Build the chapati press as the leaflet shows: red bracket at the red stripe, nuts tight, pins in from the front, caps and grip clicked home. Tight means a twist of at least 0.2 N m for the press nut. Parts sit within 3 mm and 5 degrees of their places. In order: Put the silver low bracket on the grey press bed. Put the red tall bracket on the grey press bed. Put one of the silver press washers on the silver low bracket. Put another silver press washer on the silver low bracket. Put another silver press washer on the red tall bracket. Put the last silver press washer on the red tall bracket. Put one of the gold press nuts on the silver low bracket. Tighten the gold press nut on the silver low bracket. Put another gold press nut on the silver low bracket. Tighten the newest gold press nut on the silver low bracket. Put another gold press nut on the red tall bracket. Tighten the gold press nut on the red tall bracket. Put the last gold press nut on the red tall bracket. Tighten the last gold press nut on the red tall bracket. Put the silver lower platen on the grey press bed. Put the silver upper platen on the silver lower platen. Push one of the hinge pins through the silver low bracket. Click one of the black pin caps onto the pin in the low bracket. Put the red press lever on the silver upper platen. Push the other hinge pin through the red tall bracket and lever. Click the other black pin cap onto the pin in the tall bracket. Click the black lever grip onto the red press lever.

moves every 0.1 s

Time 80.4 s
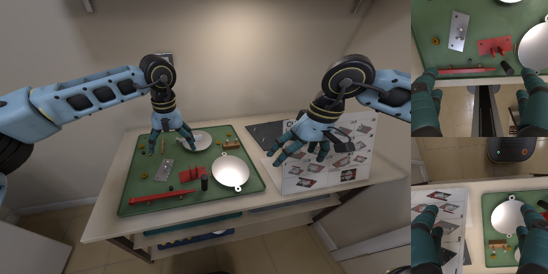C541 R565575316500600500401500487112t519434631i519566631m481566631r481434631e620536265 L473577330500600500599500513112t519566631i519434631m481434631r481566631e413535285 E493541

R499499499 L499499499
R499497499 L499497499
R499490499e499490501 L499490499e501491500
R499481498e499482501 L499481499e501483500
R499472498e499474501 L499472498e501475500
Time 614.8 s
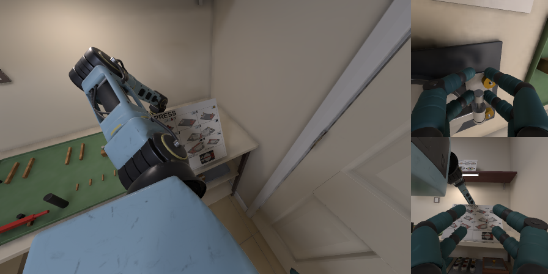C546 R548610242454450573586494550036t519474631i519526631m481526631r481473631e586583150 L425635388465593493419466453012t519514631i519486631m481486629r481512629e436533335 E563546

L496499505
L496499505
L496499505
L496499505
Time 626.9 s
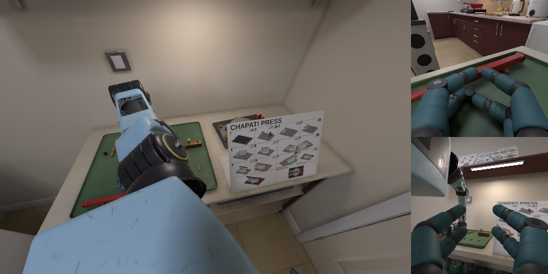C546 R548610242454450573586494550036t519474631i519526631m481526631r481473631e587583150 L415639312468522408406500533003t519510631i519490631m481474634r481497620e443553343 E563546

L498490499
L498489500
L498488501
hold
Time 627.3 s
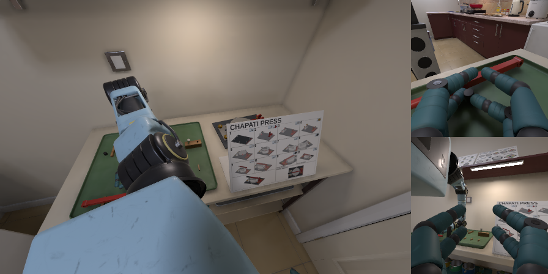C546 R548610242454449573586494550036t519474631i519526631m481526631r481473631e586583150 L414635312468522408406500533003t519510631i519490631m481473634r481495619e441550342 E563546

L499495500
hold
hold
hold
L495504505
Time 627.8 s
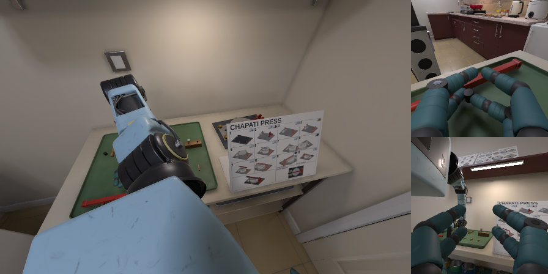C546 R548610242454450573586494550036t519474631i519526631m481526631r481473631e586583150 L414634312468522408406500533003t519510631i519490631m481473634r481495619e441549342 E563546

L490508510
L489512512
L492512508
L496509504
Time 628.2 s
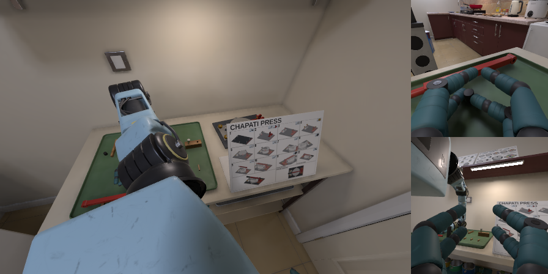C546 R548610242454450573586494550036t519474631i519526631m481526631r481473631e586583150 L411637316468522408406500533003t519510631i519490631m481473634r481495619e443554343 E563546

hold
L499501499
hold
hold
L500500499
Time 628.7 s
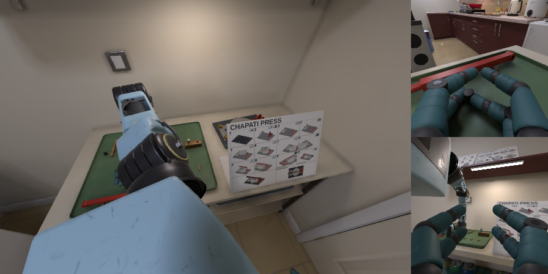C546 R548610242454450573586494550036t519474631i519526631m481526631r481473631e586583150 L411639316468522408406500533003t519510631i519490631m481473634r481495619e444555343 E563546

L500501498
L500502498
L500502498
hold
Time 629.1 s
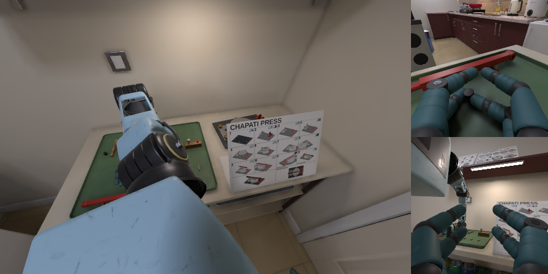C546 R548610242454450573586494550036t519474631i519526631m481526631r481473631e586583150 L411639316468522408406500533003t519510631i519490631m481473634r481495619e444556344 E563546

hold
hold
hold
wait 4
Lm500510498r500498500
